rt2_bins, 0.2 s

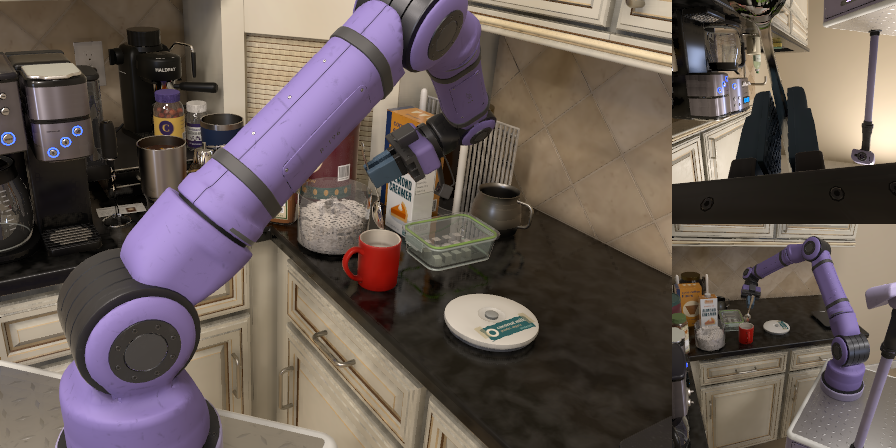R 776 -228 231, -41 76 -51, -83 -54 -14, 10. Camera -297 -426 641, 88 22 -42, 26 -97 4

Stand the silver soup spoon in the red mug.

0 130 127 108 128 128 128 255
